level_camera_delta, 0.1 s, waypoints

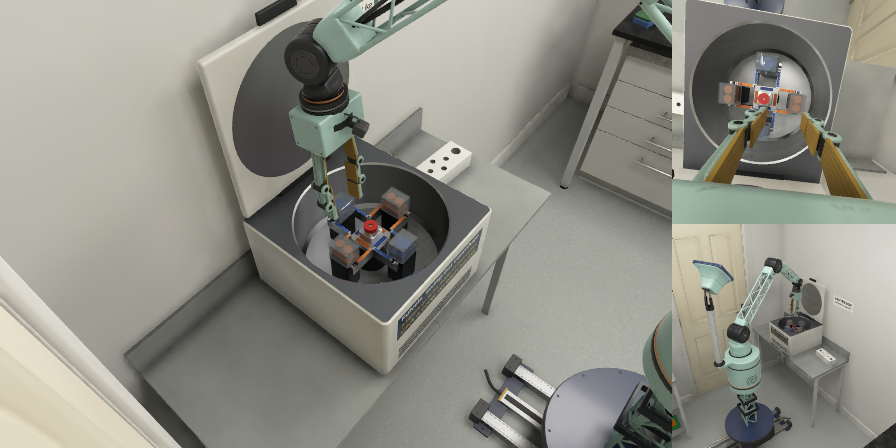R -39 818 758, 8 99 -8, -66 -1 -75, 68. Base. Camera 1167, -5 77 64, 100 6 0

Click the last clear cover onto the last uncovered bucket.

R508483567508500508534 B500500500
